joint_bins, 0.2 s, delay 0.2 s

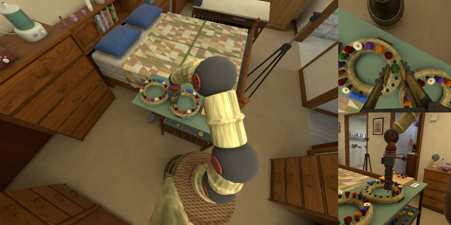R joints -31 22 31 89 0 39 10, 526 303 911, 0 0 -100, -35 94 0, 29. Torso joints 246. Base. Camera 37 211 1717, 43 12 -89, 26 -97 0

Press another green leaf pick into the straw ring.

128 132 130 126 128 124 129 45 128 128 128 128
